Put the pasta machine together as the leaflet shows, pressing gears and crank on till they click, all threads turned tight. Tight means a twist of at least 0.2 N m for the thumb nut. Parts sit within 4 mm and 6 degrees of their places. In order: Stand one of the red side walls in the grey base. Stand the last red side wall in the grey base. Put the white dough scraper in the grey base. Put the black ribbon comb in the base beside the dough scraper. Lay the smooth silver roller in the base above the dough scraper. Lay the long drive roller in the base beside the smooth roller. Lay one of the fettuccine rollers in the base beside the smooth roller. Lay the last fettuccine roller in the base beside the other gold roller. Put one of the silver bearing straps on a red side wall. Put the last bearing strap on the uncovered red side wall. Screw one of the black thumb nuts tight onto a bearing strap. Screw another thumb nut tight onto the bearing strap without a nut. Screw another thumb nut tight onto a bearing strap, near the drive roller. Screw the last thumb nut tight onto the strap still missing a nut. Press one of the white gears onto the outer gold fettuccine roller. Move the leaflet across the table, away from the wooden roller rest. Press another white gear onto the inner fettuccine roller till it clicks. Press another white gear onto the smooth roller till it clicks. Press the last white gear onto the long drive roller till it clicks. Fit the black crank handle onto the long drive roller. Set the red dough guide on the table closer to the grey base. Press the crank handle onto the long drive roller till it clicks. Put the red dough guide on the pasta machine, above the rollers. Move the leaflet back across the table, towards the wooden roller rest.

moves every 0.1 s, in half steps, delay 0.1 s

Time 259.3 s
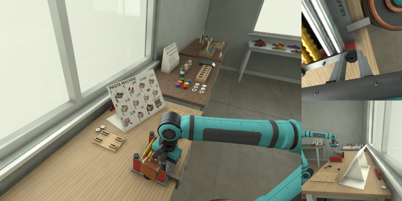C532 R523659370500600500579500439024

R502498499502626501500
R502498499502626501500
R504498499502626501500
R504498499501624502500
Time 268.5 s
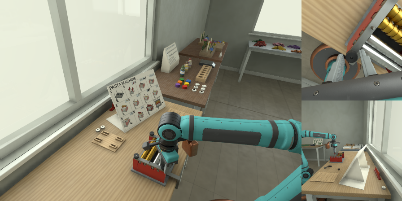C532 R523659370500600500454500589034

R502498501500372500500
R502498499500372500500
R502498499500372500500
R502498499500374500500
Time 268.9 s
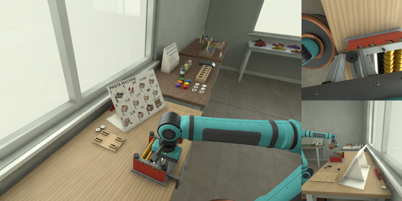C532 R523659370500600500405500530034

R502498501500374500500
R502498501500374500500
R502498501500372500500
R502498499500372500500
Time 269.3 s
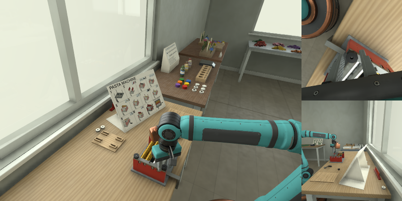C532 R523659370500600500411501454034

R502498499500372500500
R502498499500374500500
R502498501500374500500
R502498501500374500500
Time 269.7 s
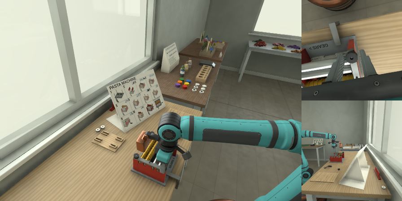C532 R523659370500600501469501405034

R502498501500372500500
R502498499498372499500
R502498499498372499500
R502498501499374498500
